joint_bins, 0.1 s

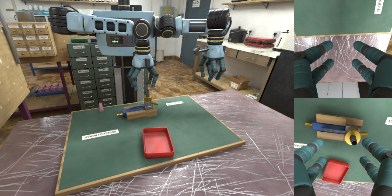R joints 96 -1 -94 86 -84 85 152, 387 106 175, 0 2 -100, -43 90 2, 63, tips 19 -40 131, 19 39 131, -19 39 131, -19 -39 131. L joints 135 90 -127 121 90 -99 44, 373 399 212, 0 8 -100, -97 -23 -2, 33, tips 19 25 130, 19 -24 130, -19 -24 130, -19 24 130. Torso joints 682. Base. Camera 1004 107 435, -88 2 -47, 2 100 1

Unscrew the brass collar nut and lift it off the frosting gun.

126 126 126 127 126 126 130 145 128 128 128 128 128 128 128 128 128 128 128 128 126 129 128 130 127 129 119 94 128 128 128 128 128 128 128 128 128 128 128 128 128 128 128 128
